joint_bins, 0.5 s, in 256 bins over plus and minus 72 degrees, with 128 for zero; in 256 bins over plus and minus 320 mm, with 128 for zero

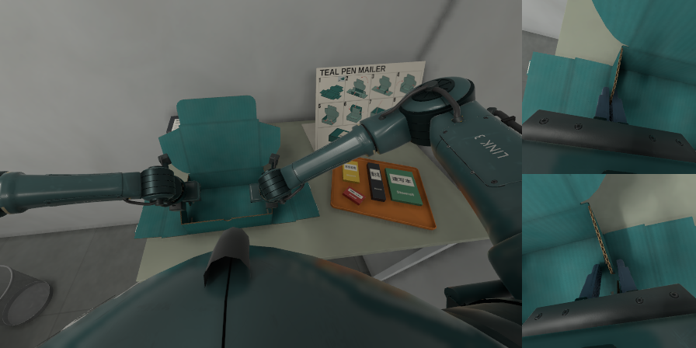R joints 87 19 -125 105 -137 60 -72, 458 -71 18, 47 0 -88, 1 -100 0, 29. L joints 78 44 -110 112 -138 63 -95, 462 171 40, 43 0 -90, 0 -100 0, 2. Torso joints 446. Base. Head -7 50. Camera 103 -9 550, 64 -8 -76, -12 -99 0

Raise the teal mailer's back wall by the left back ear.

129 129 128 129 129 128 128 36 124 129 127 131 114 128 136 7 128 128 128 128 128 128
